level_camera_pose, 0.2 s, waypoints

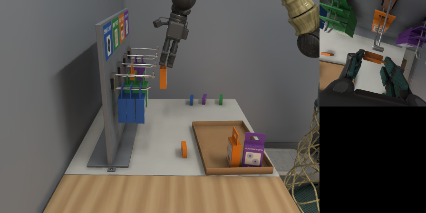R 25 267 1105, -26 97 2, 4 -1 100, 55. Camera 522, 0 38 92, 100 1 0
R506567526474597502504499600055

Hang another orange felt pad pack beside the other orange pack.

R502568526474597502505500600053
